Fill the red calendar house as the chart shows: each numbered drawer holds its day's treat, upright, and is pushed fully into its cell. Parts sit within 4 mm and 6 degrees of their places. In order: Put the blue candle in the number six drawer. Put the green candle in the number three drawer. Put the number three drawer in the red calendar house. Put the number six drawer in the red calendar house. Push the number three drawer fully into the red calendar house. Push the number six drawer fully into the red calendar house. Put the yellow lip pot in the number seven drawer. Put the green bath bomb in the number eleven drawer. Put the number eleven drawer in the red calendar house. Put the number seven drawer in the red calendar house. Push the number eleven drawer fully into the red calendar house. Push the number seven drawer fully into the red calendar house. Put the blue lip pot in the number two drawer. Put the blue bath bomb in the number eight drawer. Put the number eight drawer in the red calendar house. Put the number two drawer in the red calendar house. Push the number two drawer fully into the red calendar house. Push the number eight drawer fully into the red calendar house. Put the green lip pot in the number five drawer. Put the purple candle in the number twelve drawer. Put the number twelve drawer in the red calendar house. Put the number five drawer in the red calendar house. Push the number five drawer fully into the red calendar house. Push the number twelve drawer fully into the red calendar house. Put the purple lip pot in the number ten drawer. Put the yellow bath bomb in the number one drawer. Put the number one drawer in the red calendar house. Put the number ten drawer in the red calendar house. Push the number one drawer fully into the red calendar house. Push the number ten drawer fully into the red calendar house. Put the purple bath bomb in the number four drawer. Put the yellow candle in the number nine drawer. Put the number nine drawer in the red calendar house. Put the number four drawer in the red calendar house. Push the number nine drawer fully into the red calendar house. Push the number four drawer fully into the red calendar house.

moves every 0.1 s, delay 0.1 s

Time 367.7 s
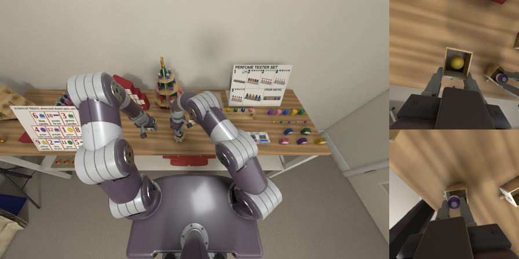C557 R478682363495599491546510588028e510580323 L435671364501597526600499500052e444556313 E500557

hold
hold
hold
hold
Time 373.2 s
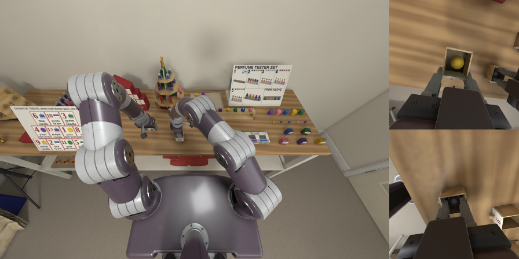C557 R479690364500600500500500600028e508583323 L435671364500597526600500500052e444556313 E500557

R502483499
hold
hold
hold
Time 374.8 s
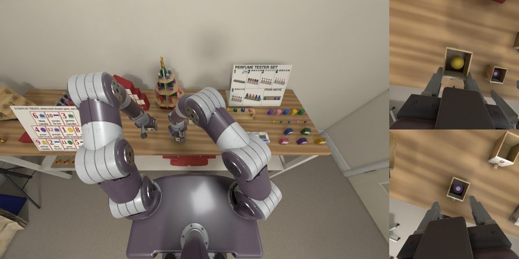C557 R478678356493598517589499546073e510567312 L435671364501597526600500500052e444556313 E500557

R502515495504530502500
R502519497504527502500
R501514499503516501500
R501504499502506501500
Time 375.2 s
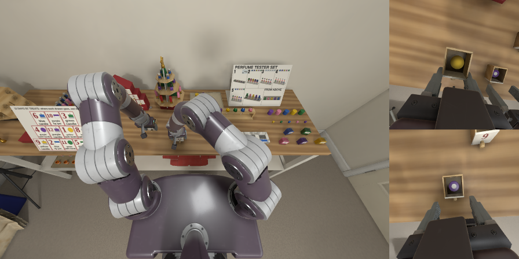C557 R478684354499597525600500505073e507571310 L435671364500597526600500500052e444556313 E500557

hold
R501498499500500500500
hold
hold
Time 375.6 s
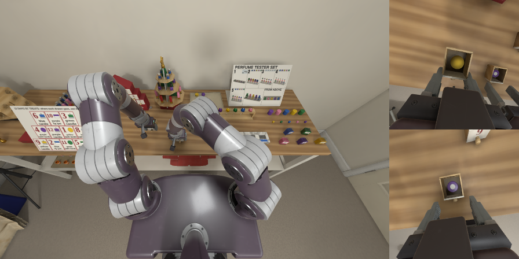C557 R478685354499597526600501500073e506573309 L435671364500597526600500500052e444556313 E500557

hold
R501508502
R501517505
R502521506
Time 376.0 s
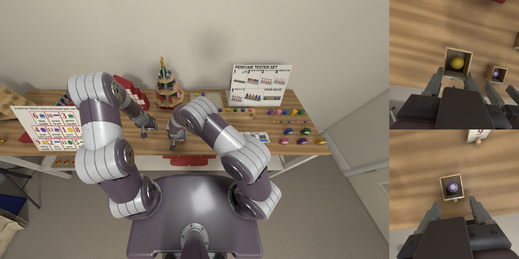C557 R478687355500597526600500500073e506574310 L435671364500597526600500500052e444556313 E500557

R501519505
R501511502
R501503500
R501499499501499500500
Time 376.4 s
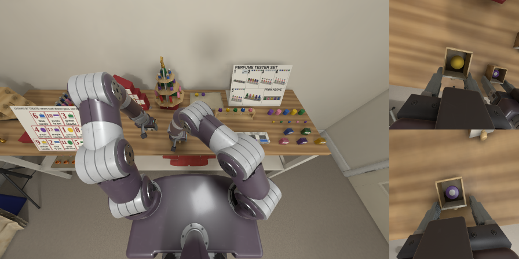C557 R479695357500597525600500500073e505580313 L435671364500597526600500500052e444556313 E500557

R501499499501499500460
R500499499500500500460
R500499500500500500460
R501499499500500500490
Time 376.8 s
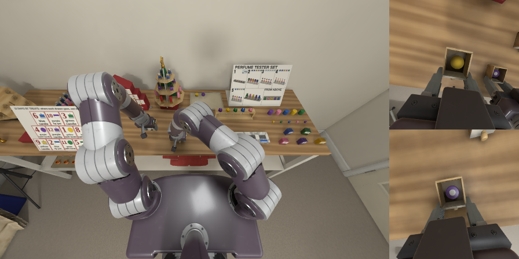C557 R478695357500597526600500501052e505581313 L435671364500597526600500500052e444556313 E500557

R501499499500500500490
R501499499500500500490
hold
hold
hold
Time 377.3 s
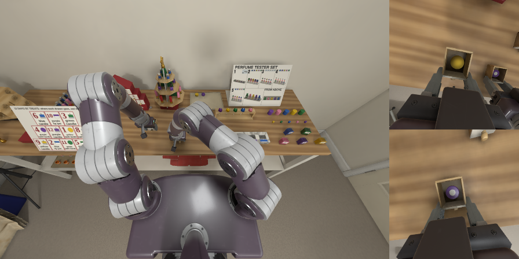C557 R478695357500597526600500501052e505581313 L435671364500597526600500500052e444556313 E500557

hold
R501488499 L501486499
R501476498500501501500 L501472499
R501467498 L501464499
R502465498 L501463498
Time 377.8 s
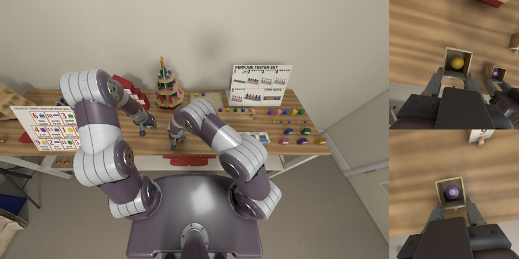C557 R478689357499597526600501500052e506577311 L435664364500597526600500500052e445552310 E500557

R507465500 L501462499
R513468502 L500462500
R524478505 L501462500
R533488507 L501462500
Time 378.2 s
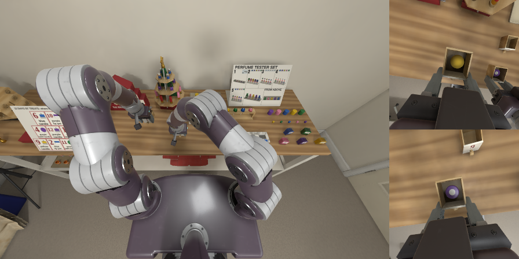C557 R482675357499597526600501500052e511566308 L435648364500597526600500500052e447544302 E500557

R537495508 L501462500
R538497508 L501462500
R538499507 L501462499
R537499507 L501462499
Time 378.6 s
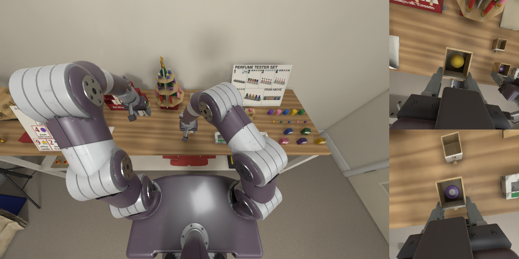C557 R497673361499597526600501500052e519562310 L435633364500597526600500500052e449539293 E500557

R537498508 L501464500
R537497509 L501469500
R538498508 L501480500
R538498508
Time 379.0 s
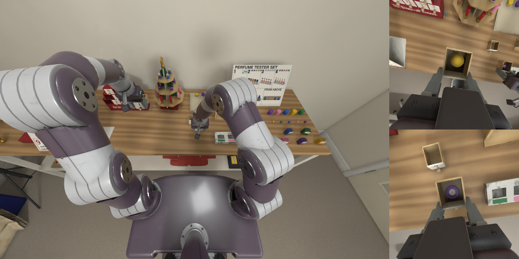C557 R512673365499597526600501500052e527559313 L435619364500597526600500500052e450536288 E500557

R537498508
R537498508e519496510 Le500501501
R537498508
R537498508
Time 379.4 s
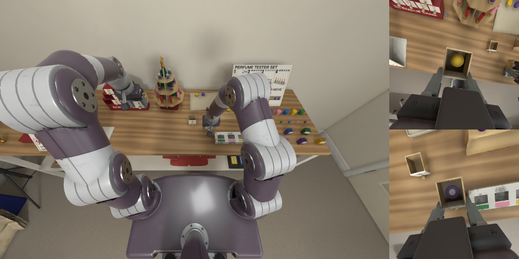C557 R528673368499597526600501500052e536558316 L435619364500597526600500500052e450536287 E500557

R538498508
R538498508
R538497508
R538498505
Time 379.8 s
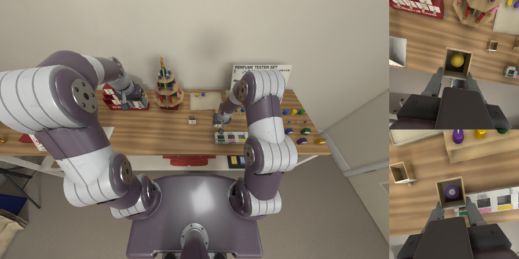C557 R543672371499597526600501500052e545557319 L435618364500597526600500500052e450536287 E500557

R538498501
R537499496
R536499490
R534499484
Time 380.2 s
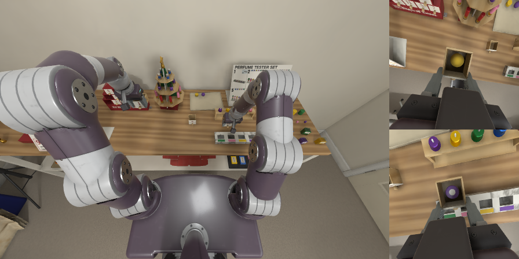C557 R558672372499597526600501500052e554557319 L435618364500597526600500500052e450536287 E500557

R530499480500500499500
R525499479
R515500486
R505500494
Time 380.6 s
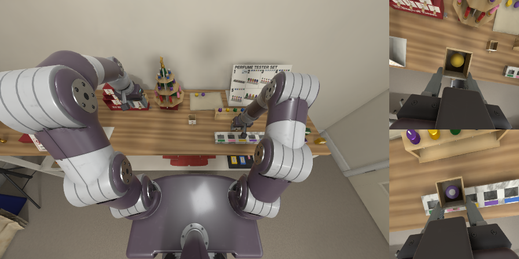C557 R570672364499596526600501500052e561556315 L435618364500597526600500500052e450536287 E500557

L499499499
hold
hold
hold
hold
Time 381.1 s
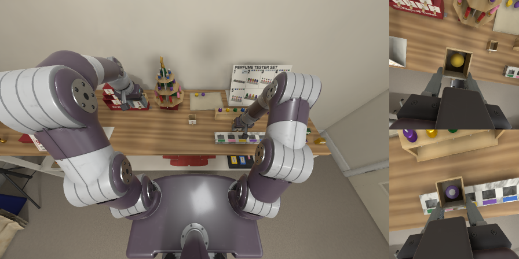C557 R571672364500597526600500500052e562556314 L435618364500597526600500500052e450536287 E500557

hold
R499499499 L499499499
hold
hold
hold
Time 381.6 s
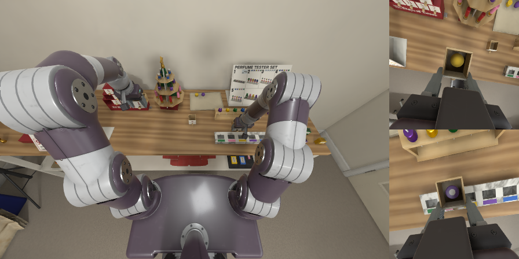C557 R570672364500597526600500500052e562556314 L435618364500597526600500500052e450536287 E500557

B500502500
B501507500
B503514500
B505522500
B506530500
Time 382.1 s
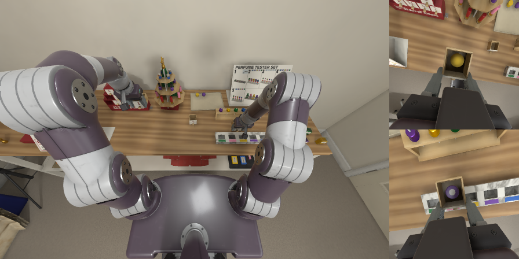C557 R570672364499597526600501500052e560556315 L434618364500597526600500500052e448536287 E500557

B507538500
B508545499
B510551499
B511555500
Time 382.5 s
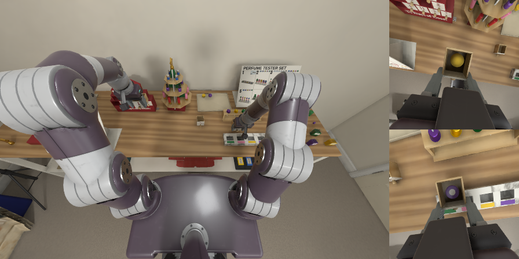C557 R570672364500597526600500500052e558556314 L434618364500597526600500500052e446536287 E500557

B511561500
B512565500
B513568499
L499499498 B514571499
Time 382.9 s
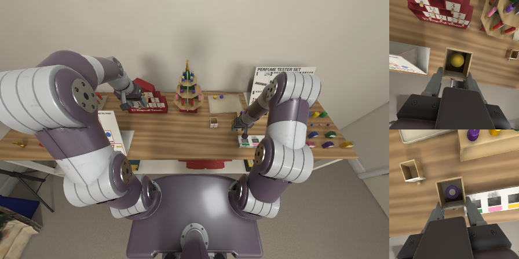C557 R570672364500597526600500500052e561556314 L434618364500597526600500500052e450536287 E500557

R499499499 B514572499
B514573500
B514572500
B514572500
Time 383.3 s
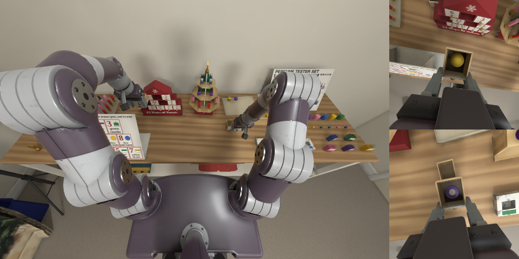C557 R571672364500597526600500500052e562556314 L435619364500597526600500500052e450536287 E500557

B513569499
B512567499
B512564500
B512560500
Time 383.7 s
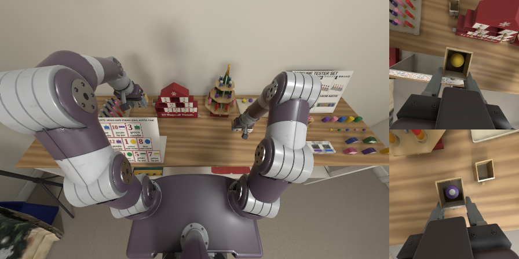C557 R571672364500597526600500500052e559556314 L435619364500597526600500500052e447536287 E500557

B510554500
B509548500
B508540500
B507533499
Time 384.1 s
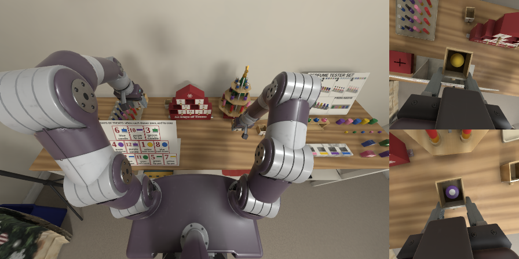C557 R571672363500597526600500500052e563556314 L435619364501597526600499500052e451536286 E500557

B505527499
B503519500
B502511500
hold
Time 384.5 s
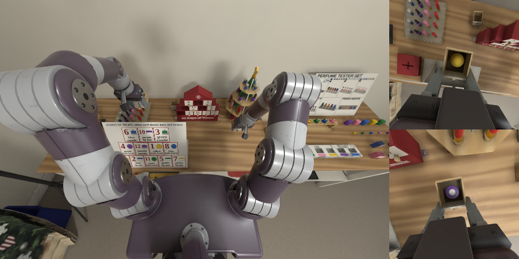C557 R571672363500597526600500500052e563556314 L435619364501597526600500500052e451536286 E500557

hold
hold
hold
hold
